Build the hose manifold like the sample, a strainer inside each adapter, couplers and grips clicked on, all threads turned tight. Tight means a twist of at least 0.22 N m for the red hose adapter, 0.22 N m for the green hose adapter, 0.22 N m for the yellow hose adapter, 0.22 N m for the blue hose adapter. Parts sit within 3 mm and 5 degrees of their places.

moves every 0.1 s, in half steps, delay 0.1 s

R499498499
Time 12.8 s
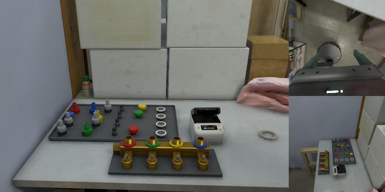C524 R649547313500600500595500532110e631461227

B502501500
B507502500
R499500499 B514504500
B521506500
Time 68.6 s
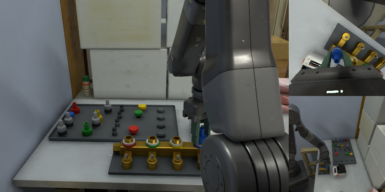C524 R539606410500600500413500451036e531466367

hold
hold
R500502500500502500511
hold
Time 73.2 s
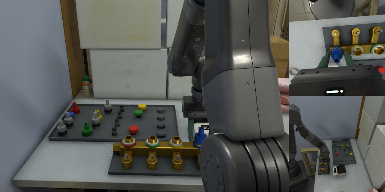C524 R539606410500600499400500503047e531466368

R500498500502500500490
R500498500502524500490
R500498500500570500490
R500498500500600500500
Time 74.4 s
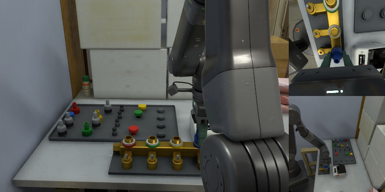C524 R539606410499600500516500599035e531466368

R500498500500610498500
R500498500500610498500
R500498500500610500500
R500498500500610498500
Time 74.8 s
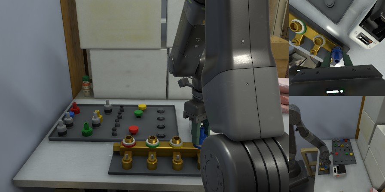C524 R539606410500600500578500563035e531466368

R500498500500610498500
R500496500500610498500
R500496500500610498500
R500496500500610498500
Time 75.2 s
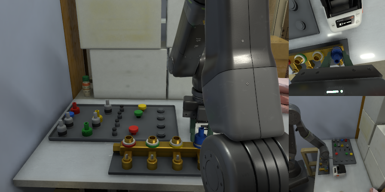C524 R539606410500600500597500474035e531466368

R500496500500610498500
R500496500500610498500
R500496500500610498500
R502496500498610498500
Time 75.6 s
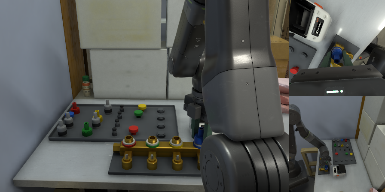C524 R539606410500600501545501411035e531466368

R502496500498610498500
R500496500498610498500
R500496500498610498500
R500496500500610500500
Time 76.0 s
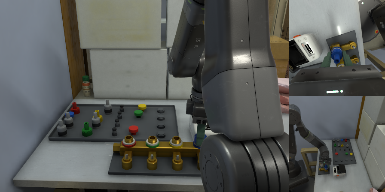C524 R539607410500600500464500407035e531466368

R500496500500610500500
R500496500500584500500
R500496500500540500500
hold
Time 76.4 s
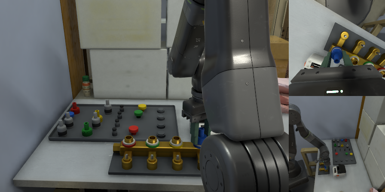C524 R539607410500600500410500457035e531466368

hold
R500496500500500500511
hold
hold
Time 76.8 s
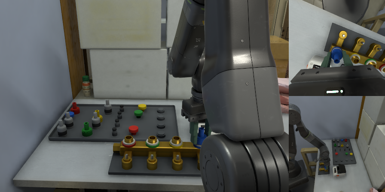C524 R539607410500600500408500462037e531466368

hold
R502498498500492500500
R502500498500456500500
R500500498498418500500
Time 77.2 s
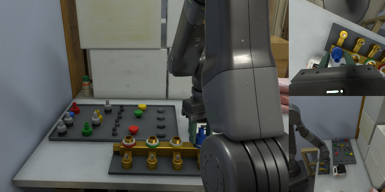C524 R539606411500600500411500455046e531466367

R500500498498400500500
R500498498500398500500
R500498498500398500500
R500500498500396500500
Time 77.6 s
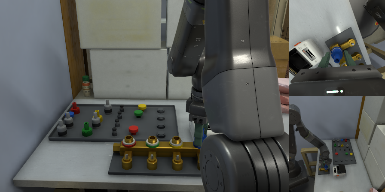C524 R539606411500600500455500410046e531466368

R500500500500396502500
R500500500500398502500
R500498500500398500500
R500498498500398500500
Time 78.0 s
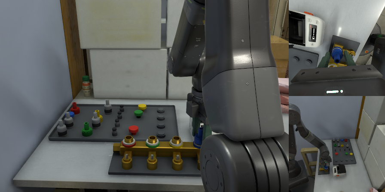C524 R539606411500600500541500409046e531466368

R500500498500398500500
R500500498500396500500
R500500498500396500500
R500498498500398500500
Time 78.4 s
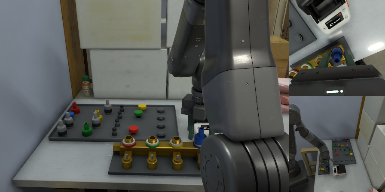C524 R539606411500600500593500464046e531466367

R500498500500398500500
R500500500500398500500
R500500498500398500500
R500500498500398500500
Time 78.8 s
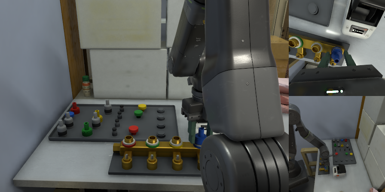C524 R539606411500600500592500540046e531466367

R500498498500396500500
R500498500500396500500
R500498500500398500500
R500500498500398500500
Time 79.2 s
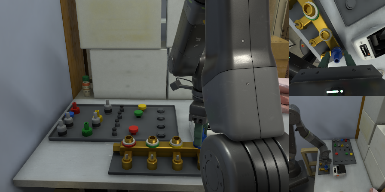C524 R539606411500600500537500593046e531466367

R500500498500398500500
R500500500500398500500
R500500500500398500500
R502498498500396500500
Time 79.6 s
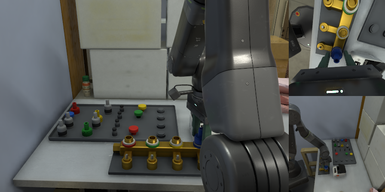C524 R539606411500600500461500592046e531466368

R502498498500396500500
R500500500500398500500
R500500500500398502500
R500498498500404502500
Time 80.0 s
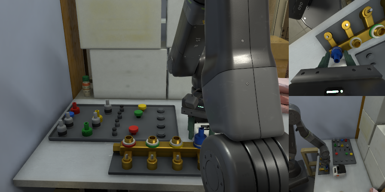C524 R539606411500600500407500538046e531466368

R500498498500440500500
hold
hold
hold
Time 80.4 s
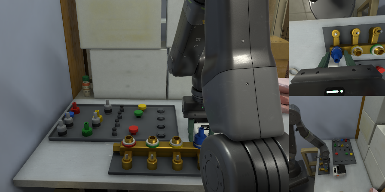C524 R539606410500600499400500502046e531466368

R500500500500500500460
R500500500500500500460
R500500498500500500460
hold
R500498498500500500460
R500498500500500500490
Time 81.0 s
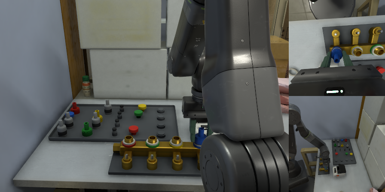C524 R539606410500600499400500502036e531466368

R500498500500526500490
R500498500502570500490
R500498500502600500500
R500498500500608500500
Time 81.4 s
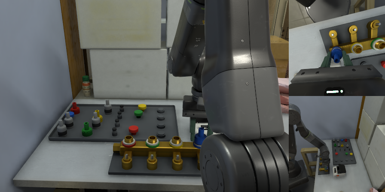C524 R539606410500600499404500527035e531466368

R500498500500610500500
R500498500500610500500
R500498500500610498500
R500498500500610498500
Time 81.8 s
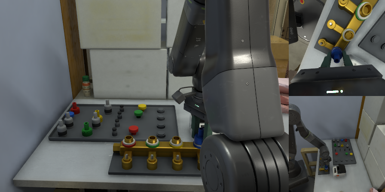C524 R539606410499600500454500589035e531466368

R500498500500610500500
R500498500500610500500
R500498500500610498500
R500498500500610498500
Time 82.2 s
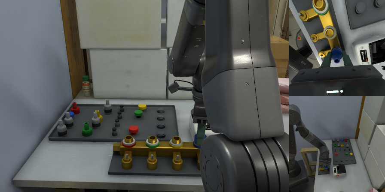C524 R539606410499600500536500593035e531466368

R500498500500610500500
R500496500500610500500
R500496500500610498500
R500496500500610498500
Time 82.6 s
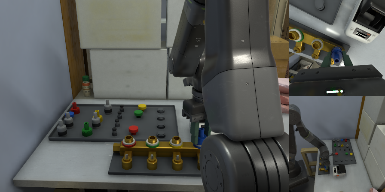C524 R539606410500600500593500536035e531466368

R500496500500610498500
R500496500500610498500
R500496500500610498500
R500496500500610498500
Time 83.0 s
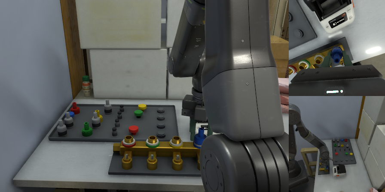C524 R539606410500600500589501455035e531466368

R500496500500610498500
R500496500500610498500
R502496500498610498500
R502496500498610498500
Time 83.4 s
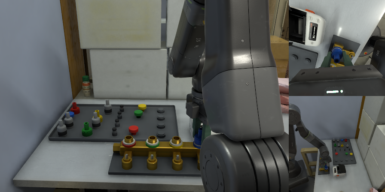C524 R539607410500600501527501404035e531466368

R500496500498610498500
R500496500498610500500
R500496500500610500500
R500496500500610500500
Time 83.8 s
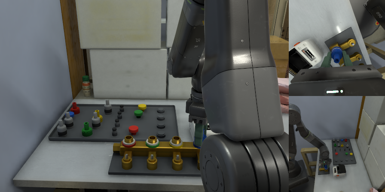C524 R539607410500600500446500416035e530466368

R500496500500584500500
R500494500500540500500
hold
hold
